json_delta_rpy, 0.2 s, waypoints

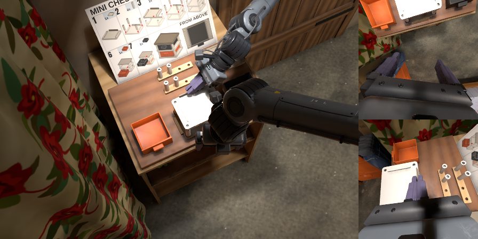R 526 -281 885, 73 -1 -68, -1 -100 0, 3. L 560 -40 995, 1 -13 -99, -91 41 -7, 94. Base. Camera 739 232 1887, -12 -39 -91, -90 43 -7

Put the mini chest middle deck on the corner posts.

{"right": {"position": {"x": 0.6, "y": -0.8, "z": -2.0}, "rotation": {"roll": 0.1, "pitch": 0.0, "yaw": 0.0}, "grip": 0.00}, "left": {"position": {"x": 0.3, "y": -0.1, "z": -0.1}}, "base": {"forward": -0.1, "left": 0.0, "turn_left": 0.0}}
